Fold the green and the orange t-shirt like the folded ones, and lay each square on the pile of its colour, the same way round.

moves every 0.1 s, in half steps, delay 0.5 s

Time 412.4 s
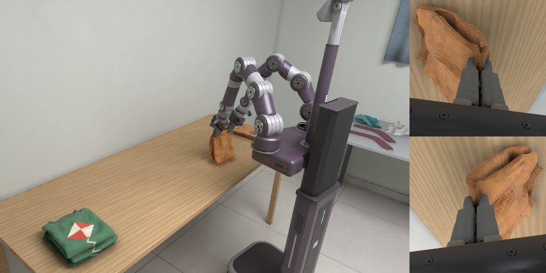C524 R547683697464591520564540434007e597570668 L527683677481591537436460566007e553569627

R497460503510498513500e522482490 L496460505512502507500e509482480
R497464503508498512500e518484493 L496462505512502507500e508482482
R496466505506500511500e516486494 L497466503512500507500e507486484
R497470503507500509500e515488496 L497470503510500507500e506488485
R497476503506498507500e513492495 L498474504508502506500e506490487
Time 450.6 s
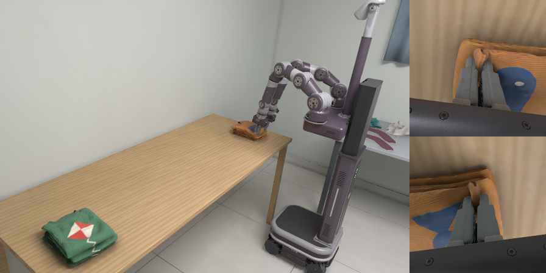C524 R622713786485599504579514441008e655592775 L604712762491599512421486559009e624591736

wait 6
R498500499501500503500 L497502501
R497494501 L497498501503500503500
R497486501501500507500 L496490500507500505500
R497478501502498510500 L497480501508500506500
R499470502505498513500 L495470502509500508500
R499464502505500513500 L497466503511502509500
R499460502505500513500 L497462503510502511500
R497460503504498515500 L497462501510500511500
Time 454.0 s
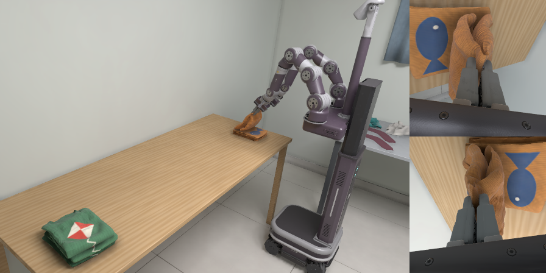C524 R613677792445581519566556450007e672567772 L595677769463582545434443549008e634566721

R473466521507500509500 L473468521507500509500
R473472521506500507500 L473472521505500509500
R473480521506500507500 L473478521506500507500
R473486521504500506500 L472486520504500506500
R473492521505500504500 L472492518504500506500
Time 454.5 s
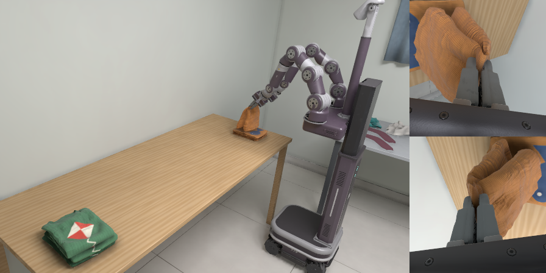C524 R607668797438575522561564454007e675564772 L589667773457576550439435546008e635563718

R473494521503500503500 L474496519
R473498521503502503500 L473498521503500503500
R473498523503502503500 L471498522
R471500522503500503500 L469500521503500503500
R470498524503500503500 L469500521
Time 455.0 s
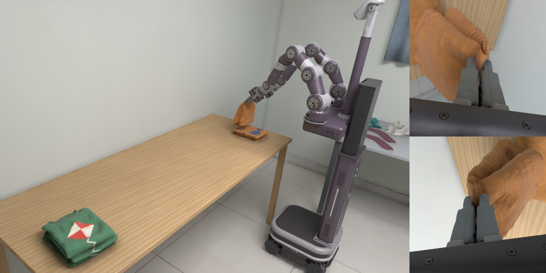C524 R599662802433570526557570457007e675564773 L581661779453570553443430543008e634563718

R471500522 L471500522501498503500
R471500522504502502500 L471498522500498504500
R473500523 L473500521
R473498521503500503500 L473500521503500503500
R476500520 L474502519
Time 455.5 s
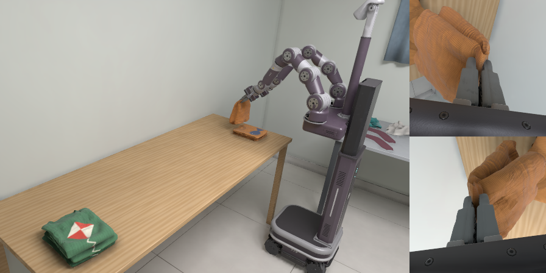C524 R592661808432568528555572458007e671568775 L574661784451568554445428542008e630567721

R477500518503500503500 L475502517503500503500
R480500515 L478500515
R483502514503502503500 L482500512503498503500
R484504512 L484504511
R486510511503500503500 L486510511503500503500
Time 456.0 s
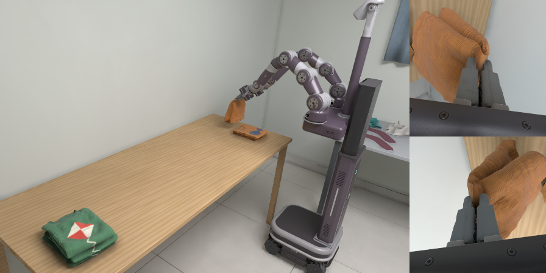C524 R583662815431566529554574460007e667573778 L565662791449567554446426541008e627573724

R486514511 L484516511
R486520511503500503500 L484518511502500505500
R487522510 L487522510
R488524508503500503500 L490524509503500503500
R491524507503500503500 L491524507503500503500
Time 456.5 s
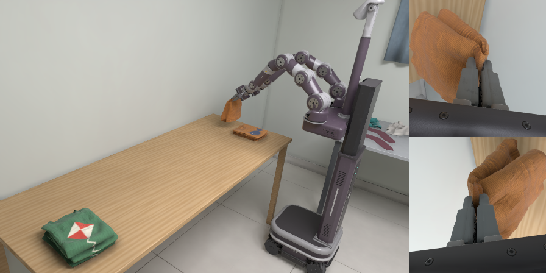C524 R577663819430565531552575461007e664578780 L560663795448565555447424539008e624577726

R493524506503500503500 L493524506503500503500
R496518505 L494520504
R499516502501500503500 L498516499
R503510497 L504510495
R509508493 L509506493
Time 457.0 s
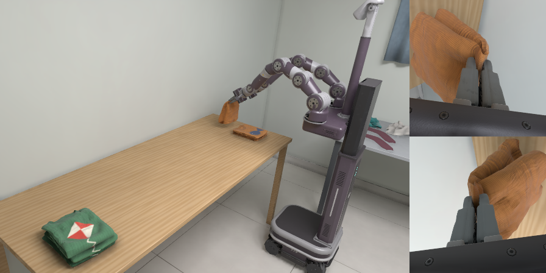C524 R573669822429562532551577462007e661585782 L555669799446563556450422538008e621584729

R516504488 L516504489502500501500
R522504484 L522504484
R528504480499498502500 L528504480
R532504477 L532504477500502500500
R534502473 L534504473
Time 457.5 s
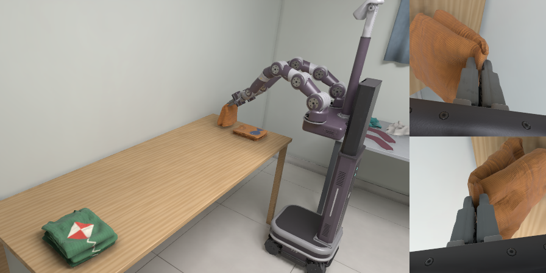C524 R571675823428561533549579463007e659590783 L554675799445561557450421537008e619589731

R536504472 L534502471
R529502478 L530502476
R525502483 L527504483501502498500
R522502485498498499500 L524502491
R520502485 L522502485
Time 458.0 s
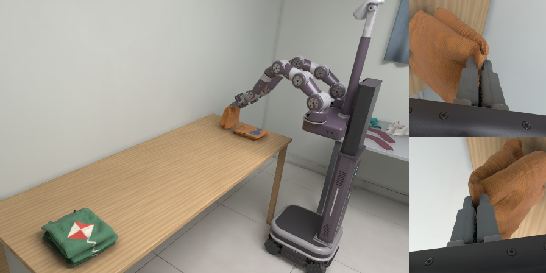C524 R577676819427560532549579463007e660587782 L560676795446561558451421537008e621586730

R526506481 L525504478
R529506478 L527506477502500501500
R530508476 L529508478
R529512478501500503500 L527512477
R527514479 L527514479502502501500
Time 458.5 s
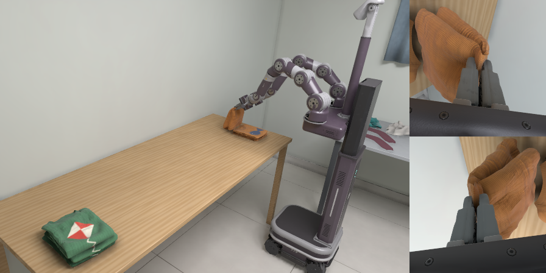C524 R584677814427560531549579463007e662584780 L567677790447561558451421537008e623583729

R526516481499498502500 L526516481
R526518481499498502500 L526518481
R528520482501498503500 L527520479501500503500
R528522480501498503500 L528520480
R526520481 L526520481502502501500
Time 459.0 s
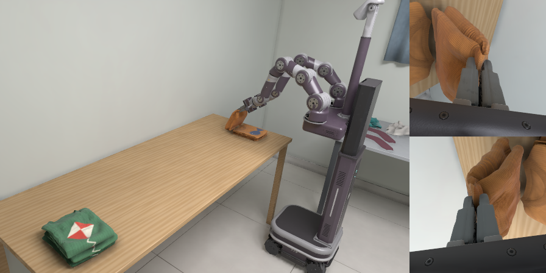C524 R591680808426560531549579463007e663582779 L574679785447561559451421537008e624582728

R526522481 L526522481504502502500
R524522480501498503500 L524522480
R523522482500498504500 L523522482
R520518485 L522518485
R513510490 L512510492502500501500
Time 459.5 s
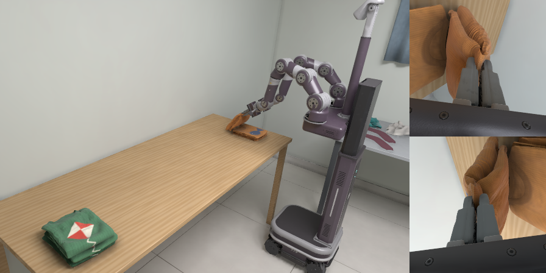C524 R598685804425559530548580464007e662585778 L580685780446559560452420536008e625584729

hold
hold
hold
L503498499
Re489498506 Le519506471
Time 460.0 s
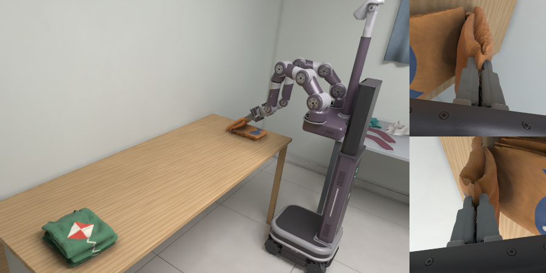C524 R604691799423557529547581465007e661589777 L586690776447558561453419536008e625589731

Le519506471
Le520506469
Le520506469
hold
hold
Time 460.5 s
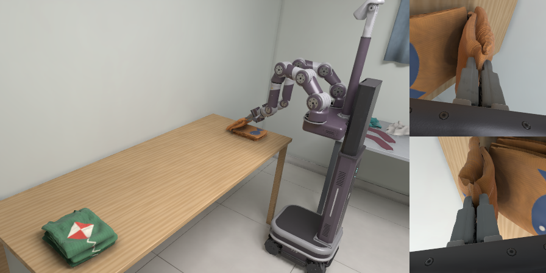C524 R604691799423557529547581465007e661590777 L587691775446558562453419535008e625589731

hold
R509508493 L510508491500502500500
R519518486501498503500 L517518486502502501500
R522526484 L522526484
R522526484501498503500 L522526484
R522528484 L523528482504502502500
R522528484501500503500 L521526483
R520526485500500504500 L520526485
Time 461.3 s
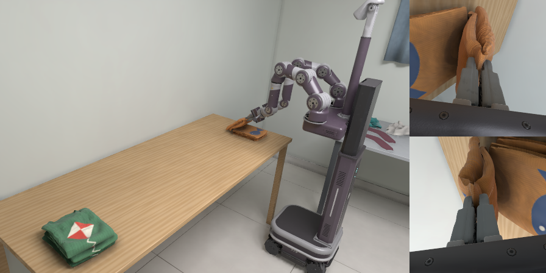C524 R605692798423557529547581465007e659590777 L587692775447558562453419535008e625590731

R520524485501498503500 L519524486501500503500
R519520486501498503500 L520522485
R519516486 L519516486502502501500
R516512488 L517514486502502501500
R516512488499498502500 L517512486
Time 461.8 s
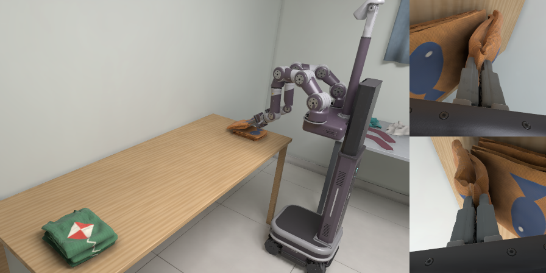C524 R610699794422556529546582466007e657598777 L593699771447556564454418534008e624598733

R518512488 L516510488502500501500
R518510488501498503500 L518510488502502501500
R516510488 L516510488
R516510488 L516510488502500501500
R516508488 L516508489502500501500
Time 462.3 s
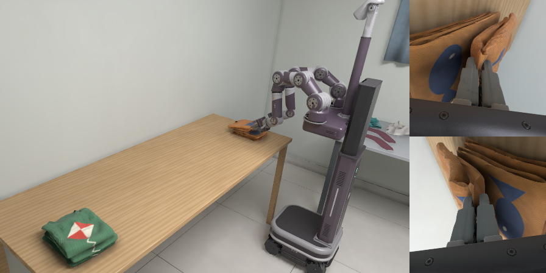C524 R615705791421554528545583466007e655604776 L597705767447555565455417534008e625604734

R514506489499498502500 L514506489
R513506490 L511504490
R509504493 L510504491502500501500
R507502494 L509502495
R506500496 L506502496
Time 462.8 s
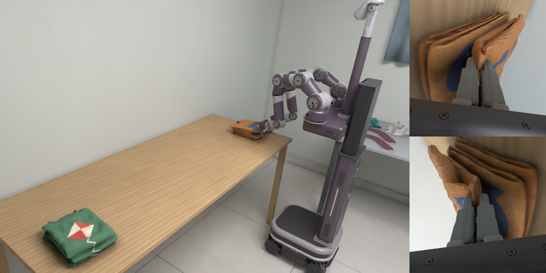C524 R619708788420553527544583467007e655609775 L601708764447554566456417533008e625609735

L503500497
hold
hold
R503498497 L503498497
R506500496 L506498496
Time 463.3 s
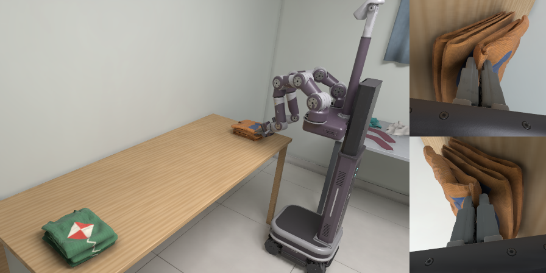C524 R621710786419553526544584467007e655611774 L604709762447553566456416532008e626611736

R507500494 L507500494500502500500
R509500493 L507500494
R509500495 L507500494
R506500496 L507500494
R505500498
hold
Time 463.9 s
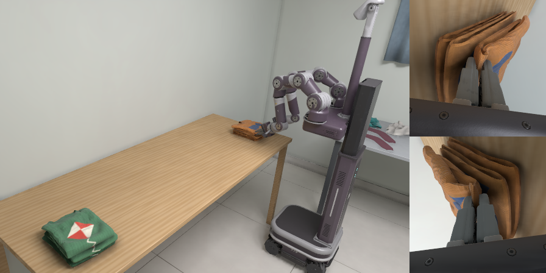C524 R622710785419553526544584467007e655612774 L604709762447553566456416532008e627612736

hold
hold
R500496500499500502507 L500496500500500500507
R500494500499500502514 L500494500500500500514
R499492502 L499492502
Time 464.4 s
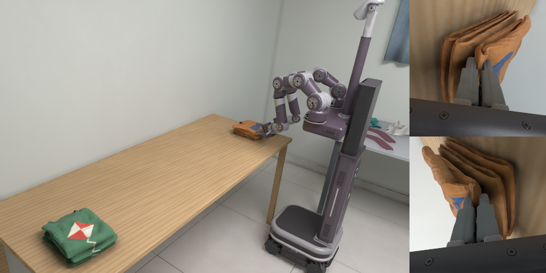C524 R623710784419553526544584467007e655613773 L606710761448553566456416533008e627612736

R497490503502500501508 L497490503502500501507
R495490502 L497490503
R495490502500498500507 L497490503500500500507
R497490503 L497490503
R499490502 L499490502500500500503
R503492497 L503492497
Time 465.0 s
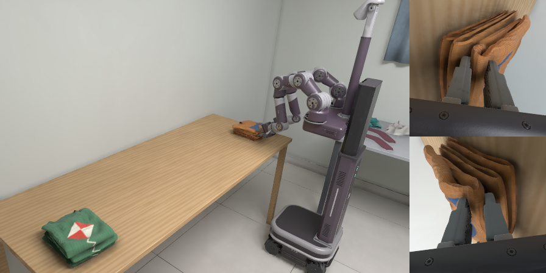C524 R623709785419552526543584467021e655612774 L605709761448553566456416533022e627612735

R509494493499500497505 L509494493499500497500
R514496489495500496500 L516496489497500497500
R519496486496500494500 L519496486496500494505
R520496485494500493500 L520496485494500493500
R520496485492500492505 L519496486492502492500
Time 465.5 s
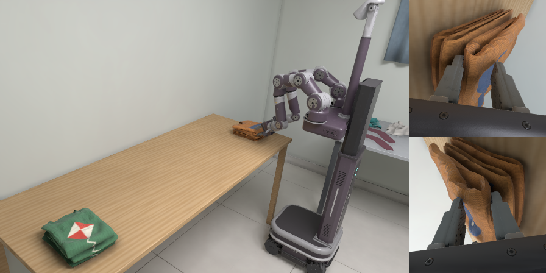C524 R622707786419552525544584467036e655610775 L604707762448553567456416533039e626609735

R516496488492500492500 L516496488493502491500
R512496492493500491504 L510496491493500491506
R506492496494500489500 L504492495493498491500
R503488499494500489504 L503488499491498490504
R499484502492502488500 L500484500490498489500
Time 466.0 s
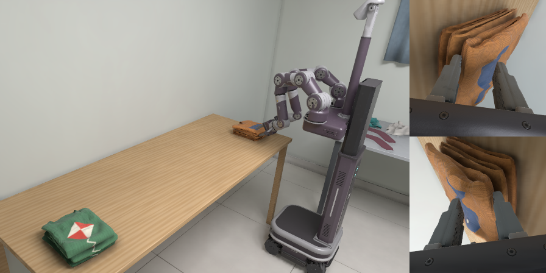C524 R625706783421557524547581465041e656607773 L608706759450557565453419535044e627606735

R498480504491502485504 L497478501490498489504
R497474503492502483500 L496474500488498488500
R497472503492502483504 L496472500486498487505
R497470503493504482500 L495470502484498487500
R498470505493504482504 L495470502484498487503
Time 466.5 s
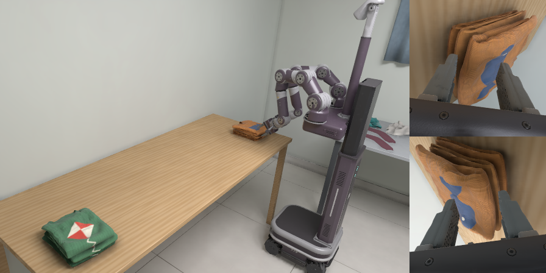C524 R628705781426565520554574460054e657600773 L610705758455566561446426540054e628600734

R498470505493504482500 L495470502486498487500
R498472505494504484504 L495472502485496489504
R498474505494502484500 L493474501487496490500
R498478505496502485503 L495478502489498491504
R495480507495502487500 L492480503491498492500
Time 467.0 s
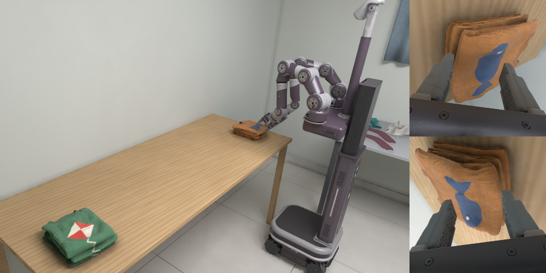C524 R627699782437576517563562453062e661586773 L609699758462577552437438547063e629585730

R495482507497502488504 L492482503490498493503
R494482508497502488500 L490484502490498493500
R494482508497502488503 L489482504490500493504
R493482510497502488500 L489482506490500493500
R492484509497502488504 L489484506490498493503
